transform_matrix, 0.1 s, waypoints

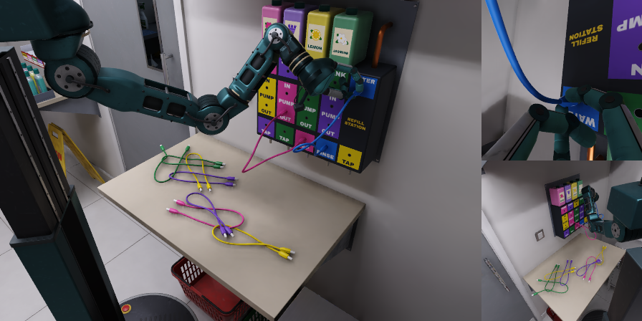R 756 -52 1357, 89 -9 -45, 28 89 36, 23, tips 0 30 106, 13 7 149, -13 7 149. Base. Camera 339 -815 1713, 12 82 -56, 99 -16 -2
matrix: -0.367 0.280 0.887 0.756 0.449 0.888 -0.094 -0.052 -0.814 0.364 -0.452 1.357; gripper: 0.023; thumb: 0.000 0.030 0.106; index: 0.013 0.007 0.149; middle: -0.013 0.007 0.149
base: 0.000 0.000 0.000

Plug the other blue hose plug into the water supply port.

matrix: -0.368 0.280 0.887 0.770 0.448 0.889 -0.095 -0.037 -0.815 0.363 -0.452 1.355; gripper: 0.008; thumb: 0.000 0.029 0.105; index: -0.008 -0.005 0.135; middle: 0.008 -0.005 0.135
base: 0.000 0.000 -0.001
